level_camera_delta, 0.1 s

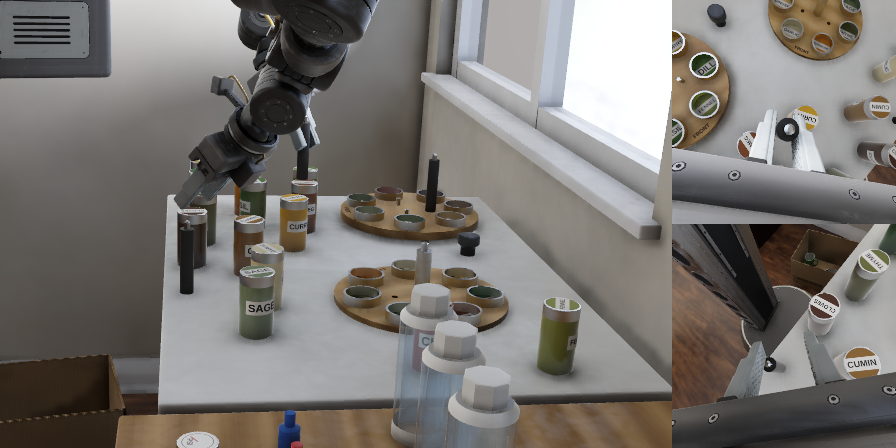R -173 379 1309, -56 74 37, 55 -1 84, 44. L -31 348 1541, 40 82 -41, -72 0 -70, 17. Camera 514, 2 30 95, 100 -5 0

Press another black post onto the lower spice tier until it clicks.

R480501479501492502500 L540503538500500500483
